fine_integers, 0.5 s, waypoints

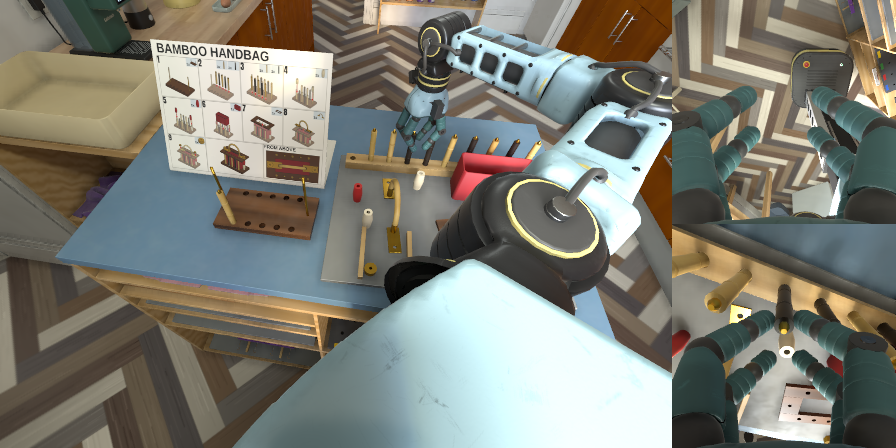R 312 -615 117, -1 0 -100, -60 -80 0, 12, tips 19 -14 132, 19 15 131, -19 14 131, -19 -14 131. L 343 278 370, 0 0 -100, 0 -100 0, 40, tips 19 28 131, 19 -28 131, -19 -28 131, -19 28 131. Base. Head -51 54. Camera 98 -58 569, 37 -45 -81, -77 -63 0
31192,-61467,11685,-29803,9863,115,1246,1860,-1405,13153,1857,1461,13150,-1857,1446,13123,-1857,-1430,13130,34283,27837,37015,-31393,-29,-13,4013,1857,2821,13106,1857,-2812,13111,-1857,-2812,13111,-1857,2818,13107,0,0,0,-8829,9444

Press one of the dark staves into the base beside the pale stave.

31142,-61447,11396,-29793,9864,76,0,1860,-660,12892,1857,440,12762,-1857,619,12821,-1857,-495,12808,34254,27851,37016,-31405,-28,-13,4019,1857,2761,13134,1857,-2758,13156,-1857,-2758,13156,-1857,2763,13152,8,5,3,-8824,9443
